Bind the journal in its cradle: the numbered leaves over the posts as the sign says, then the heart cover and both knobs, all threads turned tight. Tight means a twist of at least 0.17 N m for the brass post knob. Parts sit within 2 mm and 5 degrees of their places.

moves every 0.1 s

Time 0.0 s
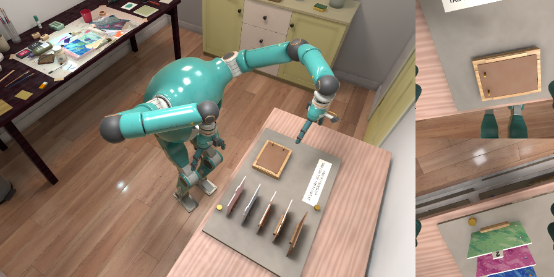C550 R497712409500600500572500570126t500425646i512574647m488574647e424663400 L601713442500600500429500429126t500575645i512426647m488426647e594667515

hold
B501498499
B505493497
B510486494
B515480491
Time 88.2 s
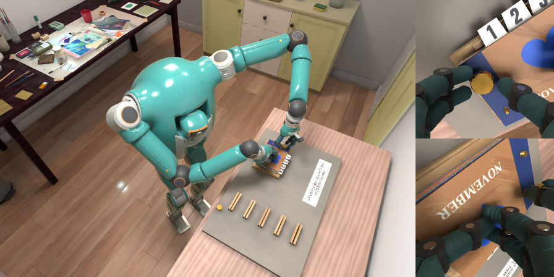C550 R570756438554576536563435543000t500501643i512506647m488505647e470740404 L586752454500600500413500451025t500522646i512480647m488479647e592660520

L501500499500443500500
L501500500499442500500e499497499
L501501500499442500500
Rt500501500i500495498m500494497 L501500500500442500500
Ri500494498 L502501500500442500500
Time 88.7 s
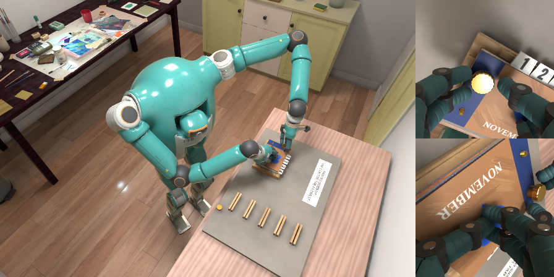C550 R570756438554576536563435543000t500501643i512506646m488505647e470740404 L586752453500600499503499400026t500522646i512479647m488479647e591660520

Rt500506498i500492497m500491496 L502500500500442500500
Rt500501500i500495498m500494498 L502500501500442500500e500499500
Ri500496498m500495498 L501500501500442500500
L500500500500442500500
L501500501500442500500e499496498
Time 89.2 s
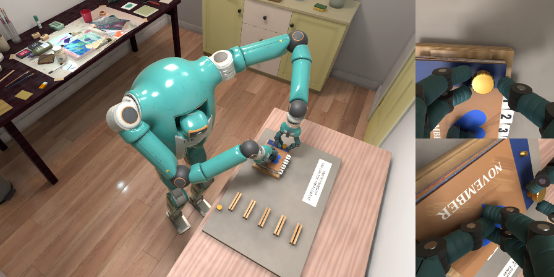C550 R570756438554576536563435543000t500501643i512506647m488505647e471741404 L587752454500600500591500459026t500522646i512479647m488479647e592660520

L501501501500443500500
L500500501500442500500
Rt500496502i500498499m500497499 L500501501500443500500
Rt500500501i500496498m500495498 L500500501499442499500
L500501501500442499500e500499500
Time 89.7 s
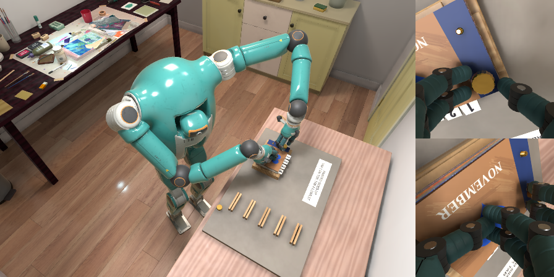C550 R570756438554576536563435543000t500501643i512506647m488505647e470740404 L587752454500600500579500562026t500522646i512479647m488479647e591659520

Rt500497501i500497499m500496498 L500501501500446500500
Rt500496502m500497499 L500500500500466500500
Rt500500501i500495498m500494497
Rt500497501i500497498m500496498 L500500500500498500500
Rt500497501i500497499
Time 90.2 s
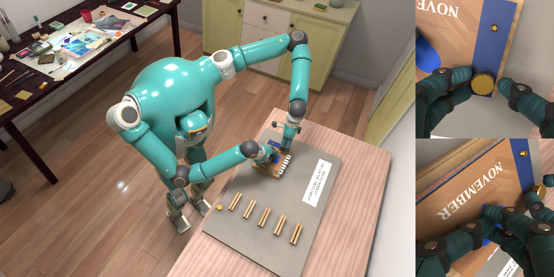C550 R570756438554576536563435543000t500501642i512506646m488505647e470740404 L586752454500600501537499593026t500522646i512479647m488479647e591659519

hold
Rt500501500i500495498m500494497 Lt500495500i500505500m500505500
Rt500498501i500496498m500495498 L500500500500501500500t500494500i500506500
Rt500500501i500496498 L500500500500503500500t500494500i500506500m500505500
L500500500500504500500i500506500m500506500
L501501500500504501500t500497499i500503499m500502499
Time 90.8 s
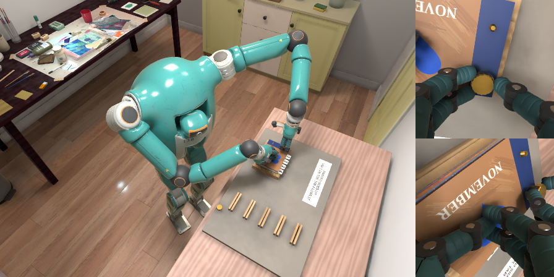C550 R570756438554576536563435543000t500501643i512506646m488505647e470740404 L586752454500600501540499591017t500517646i512484648m488483647e591659520

L501501500500507501500t500493497i500505498m500504498
L501502500500513500500t500489495i500507496m500506497
L501502500500531500500t500489495i500508496m500507497e500499499
L501502499500549500500t500490496i500508497
L501501499500556500500m500507498
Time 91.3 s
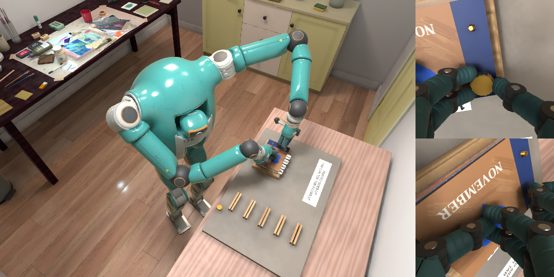C550 R570756438554576536563435543000t500502643i512506646m488505647e470740404 L587752454500600500577500563015t500516645i512484646m488484646e591659520

L501501499500558500500e500500499
L500501499501558500500
Rt500497501i500497499m500496498 L500501498501558500500
Rt500500501i500495498m500494498 L500501498500558500500e500500499
L499501499500558500500
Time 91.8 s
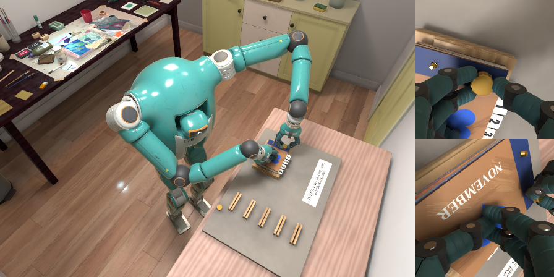C550 R570756438554576536563435543000t500501643i512506647m488505647e470740404 L587752454500600500591500459015t500516645i512484646m488484646e591660519

Rt500497502i500497499m500496499 L499501499500558500500
Rt500496502m500497499 L499501499501559500500
Rt500499500i500495498m500494497 L499501499501559500500e500498498
Rt500495501i500498499m500497498 L499501500500558500500
Rt500496501i500497499m500496498 L499501500500557500500
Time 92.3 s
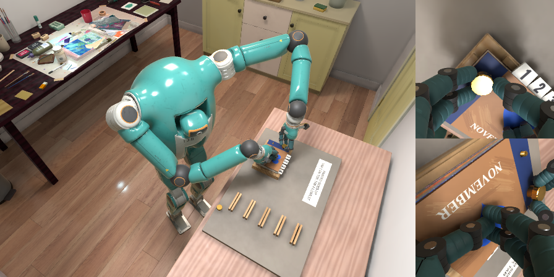C550 R570756438554576536563435543000t500501642i512506647m488505647e470740404 L586752453500600499504499400015t500516645i512484647m488484646e591660519

Rt500498501 L499501500501558500500
Rt500501501i500495498m500495498 L499501500501559500500e500499498
L499501501500558501500
L499501501500558501500
L499501501500558500500
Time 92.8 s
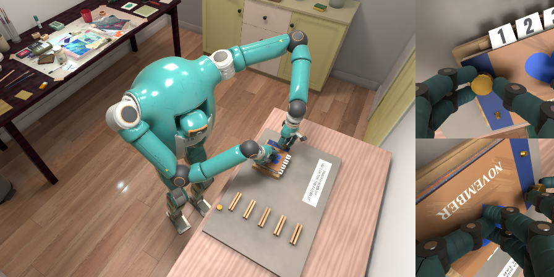C550 R570756438554576536563435543000t500502643i512506647m488505647e470740404 L586752454499600499413499451015t500516645i512484647m488484646e591660520

L500501501501559500500e500498499
L500501501501558500500
L500501501500558500500
L501501501500558500500
L501501501501558500500
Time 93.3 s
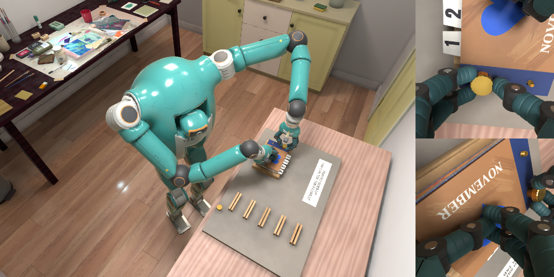C550 R570756438554576536563435543000t500502643i512506647m488505647e470740404 L586753454500600500417500556015t500516645i512484647m488484646e592661520

L501501501501558501500e500498498
L501501500500559501500
L501501500500554500500
L501500500500534500500
hold
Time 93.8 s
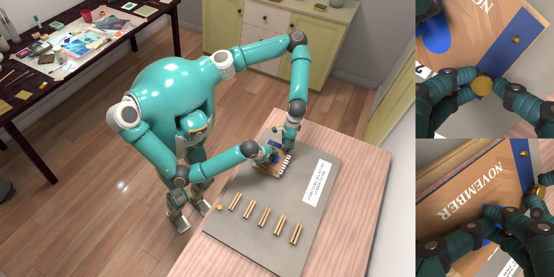C550 R570756438554576536563435543000t500502643i512506647m488505647e470740404 L586753455500600500497500600015t500516645i512484647m488484646e592661520

hold
hold
L500500500500499500500t500495499i500504499m500504499
L500499500500498500500t500500499i500501500m500501500
L500499500500496500500t500501500i500499500m500499500
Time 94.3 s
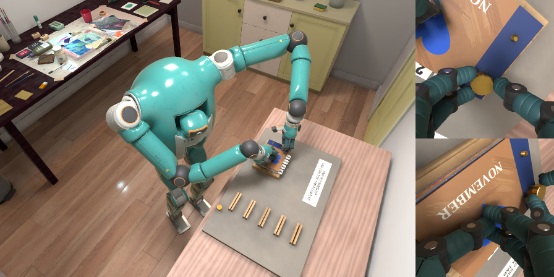C550 R570756438554576536563435543000t500502643i512506647m488505647e470740404 L586752454500600500496500600017t500517646i512484647m488483647e592661521

L500500500500491500500t500502500i500497500m500497500
L500500500500473500500t500503500i500496500m500496500
L500500499500455500500
L499501499500447500500t500503500m500499500e500497498
L499501499500446500500
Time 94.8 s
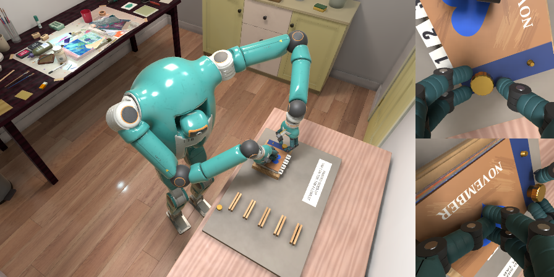C550 R570756438554576536563435543000t500502643i512506647m488505647e470740404 L586752454500600500433499574024t500521646i512480647m488479647e592661520

L500500499500445500500
L500500500499445500500
L500500499499446500500e499497499
L500500499500445500500
L501500499500445500500
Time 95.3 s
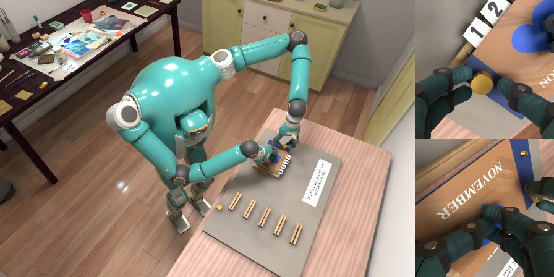C550 R570756438554576536563435543000t500502643i512506647m488505647e470740404 L586752454499600500402499480025t500522646i512480647m488479647e591660520

Rt500496502i500498499m500497499 L501501500500445500500
Rt500500501i500495498m500494498 L501500499500446500500
Rt500495502i500498499m500497499 L501500499500445500500e500498498
L501500499500445500500
L501500499500446499500
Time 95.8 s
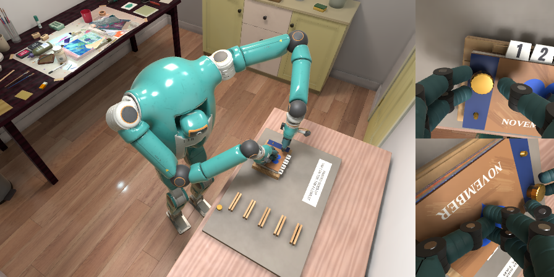C550 R570756438554576536563435543000t500501643i512506647m488506647e470740404 L586752453500600500468500405025t500522646i512480647m488479647e591660519

Rt500497501i500497498m500496498 L501501500500445499500
Rt500498501i500496498m500495498 L501501500499446500500e500499500
Rt500503500i500493498m500493497 L501500500499446500500
Rt500501501i500495499m500494498 L501500501500446500500
L502499501500445500500e499497499
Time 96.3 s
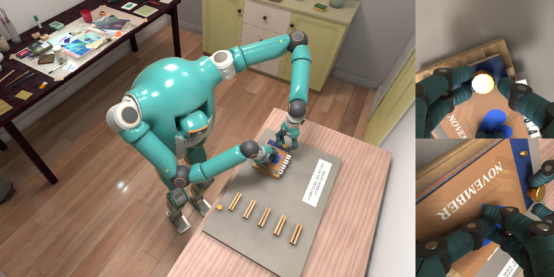C550 R570756438554576536563435543000t500502643i512506647m488506647e471741404 L586752454500600500565500424025t500522646i512480647m488479647e592660519

L502500501500445500500
L501500500500445500500
L500502501500445500500
L500500501499446500500e499497500
L500500501499446500500
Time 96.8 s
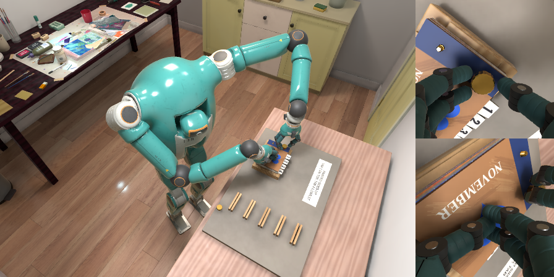C550 R570756438554576536563435543000t500502643i512506647m488505647e470740404 L587752454500600500598500518025t500522646i512480647m488479647e591659519

L500500501500445500500
L500501501500445500500
L500500500500445500500
L499500501500450500500
L499500501500469500500e500498500
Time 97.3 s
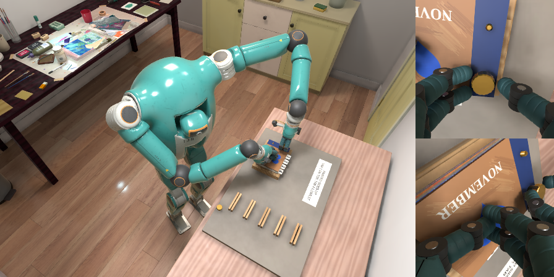C550 R570756438554576536563435543000t500502643i512506647m488505647e470740404 L586752454500600501541500591025t500522646i512480647m488479647e591660520

hold
hold
hold
L501501500500501500500t500495500i500505500m500505500
L501501500500502500500i500506500m500506500
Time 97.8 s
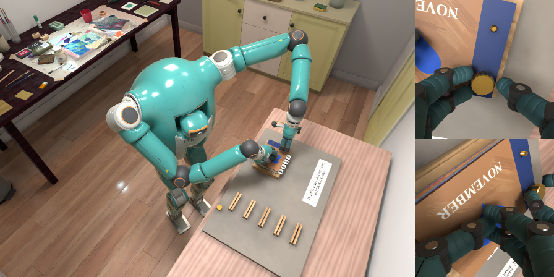C550 R570756438554576536563435543000t500502643i512506647m488505647e471741404 L586752454500600500538500592021t500519646i512482647m488481647e591659519

L501501500500504500500t500495500i500506500m500506500
L500500500500505500500t500494500i500506500m500501500
L500501500500507500500t500497499i500503499m500503499
L501502500500513500500t500494497i500505497m500506497
L501502499500529500500t500490495i500508496m500509496
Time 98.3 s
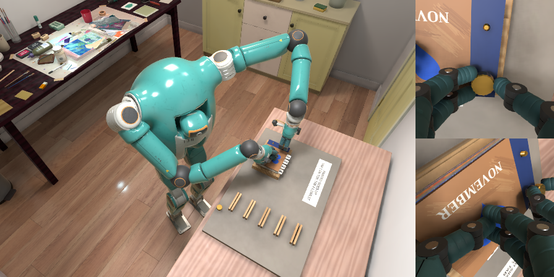C550 R570756438554576536563435543000t500502643i512506647m488505647e471741404 L586752454500600500555500583016t500517646i512485647m488484647e591659520

L501502499500546500500e500500498
L501501499501553500500m500507498
L501501499501554500500
L501501499500554500500
L501501499500555500500e500500500
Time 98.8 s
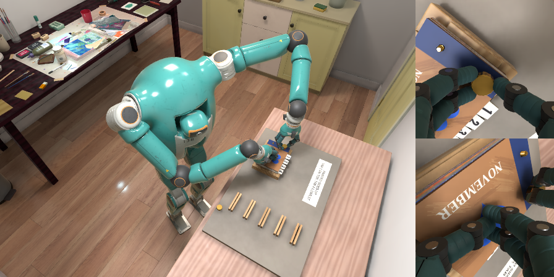C550 R570756438554576536563435543000t500502643i512506647m488505647e470741404 L587753454501600500600499499015t500516645i512485646m488484646e592660520

L500501498501555500500
L500501498501554500500
L500501499500554501500e500500500
L499501499500554501500
L499501499500554500500
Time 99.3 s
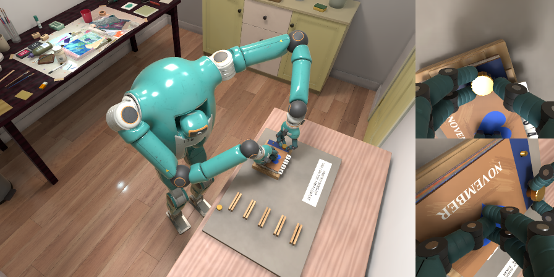C550 R570756438554576536563435543000t500502643i512506647m488505647e470740404 L587753454500600500550500413015t500516645i512485646m488484646e592660519

L499501499500554500500e500500499
L498501499500555500500
L498501499500555500500
L498501500500554500500
L499501500500554500500e500500500
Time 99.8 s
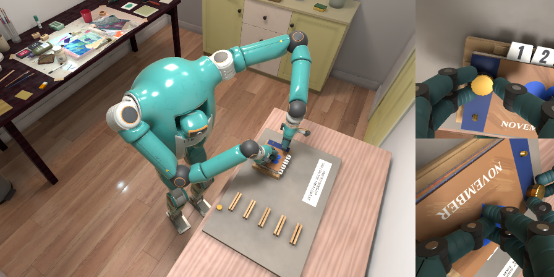C550 R570756438554576536563435543000t500502643i512506647m488505647e470740404 L586753453500600499451499413015t500516645i512484646m488484647e592661520

L499501501501555500500
L499501501501554500500
L499501501500554501500e500500501
L499501501500555501500
L499500501500555500500
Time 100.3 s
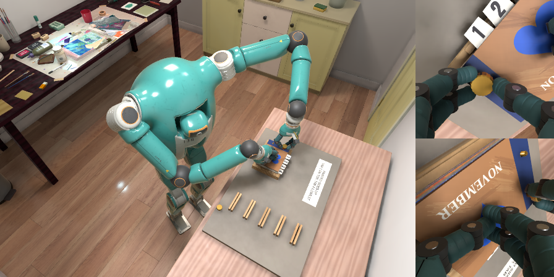C550 R570756438554576536563435543000t500502643i512506647m488505647e471741404 L586753454500600500400500499015t500516645i512484647m488484647e592661520

L500500501500551500500e499498499
L500501501500531500500
L500501500500511500500
hold
hold
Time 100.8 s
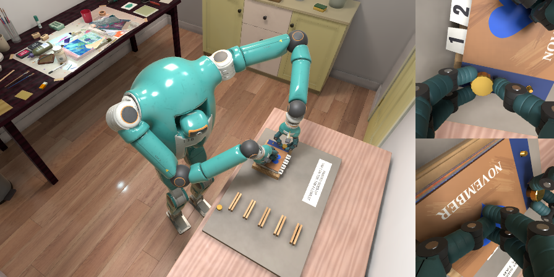C550 R570756438554576536563435543000t500502643i512506647m488505647e470740404 L586753454500600500407500536015t500516645i512485646m488484647e591660520

L500500500500501500500t500488495i500511496m500511496
L500500500500502500500t500479490i500518493m500519493
L500501500500506500500t500470483i500526488m500526488
L500501500500510500500
L500500501501516500500t500470483
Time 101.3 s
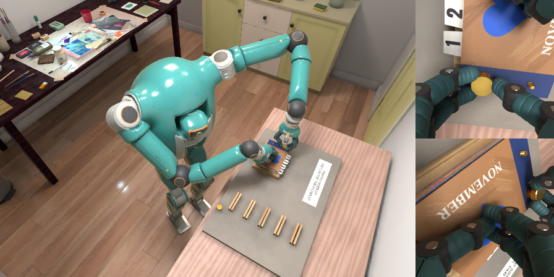C550 R570756438554576536563435543000t500502643i512506647m488505647e470740404 L586753454500600500412500548013t500515644i512486646m488485646e592660520

L500500501501521501500
L501500501500524501500t500473485i500522489m500523489
L501500501500524500500t500474486i500521490
L501500500500523500500t500479490i500517493m500518492
L501500500500524500500t500476488i500520491m500521491
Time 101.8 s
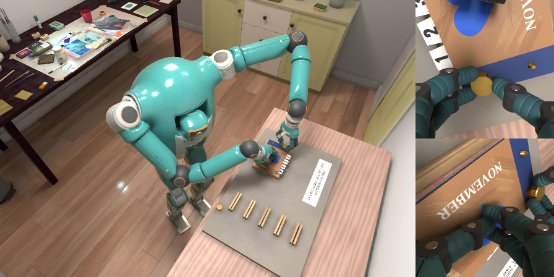C550 R570756438554576536563435543000t500502643i512506647m488505647e470740404 L586753454500600500441500581013t500515645i512486646m488485646e592661520

L501500500500524500500t500479490i500517493m500518493
L501500500501522500500m500518492
L501500500501514500500
hold
hold
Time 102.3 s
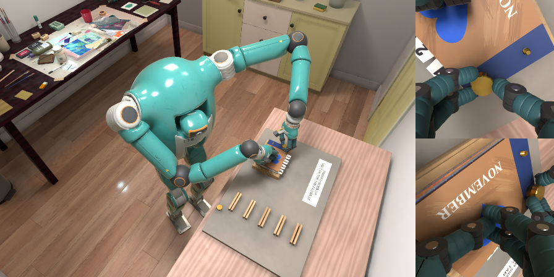C550 R570756438554576536563435543000t500502643i512506647m488505647e470740404 L586753454500600500465500594013t500515645i512486646m488485646e592661520

L500500500500499500500t500483493i500513495m500514495
L501499500500498500500t500494498i500505499m500505499
L501499500500497501500t500501500i500499500m500499500
L500499500500497500500t500502500i500498500m500498500
L500500500500495500500t500503499i500497499m500497499e499495498
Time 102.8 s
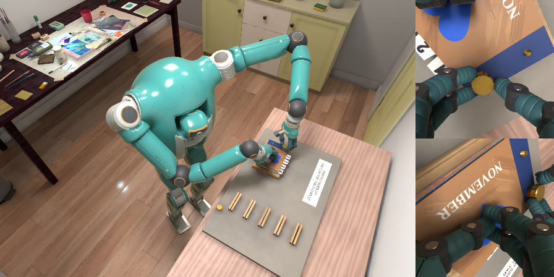C550 R570756438554576536563435543000t500502643i512506647m488505647e470740404 L586752454500600500460500592018t500518645i512483647m488482647e592661520

L500500500500489500500i500497499m500497499e499495498
L500500500500471500500t500502500
L499501500500454500500t500501500
L500500499500448500500i500498500
L500500499499446500500t500501501
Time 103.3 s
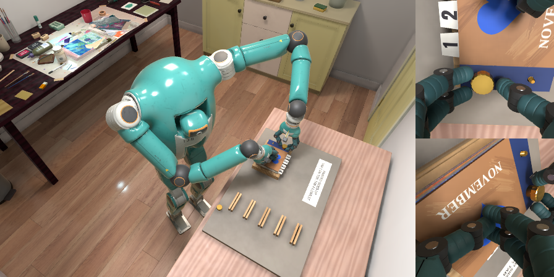C550 R570756438554576536563435543000t500502643i512506647m488505647e470740404 L586752454500600500410499544023t500520645i512480646m488480646e592661520

L500500499499445500500e500499500
L500500499500445500500
L500500499500446500500t500501500
L501500499499445500500e499497498
L501501499500445500500
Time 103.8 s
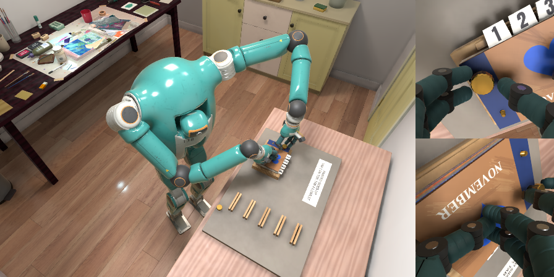C550 R570756438554576536563435543000t500502643i512506647m488505647e470740404 L586752454500600499418499443025t500522646i512480646m488480646e592660520

L501500499500446500500
L501501500500446500500
L501500500500445500500
L501500499500445500500e500498499
L501500500500445499500
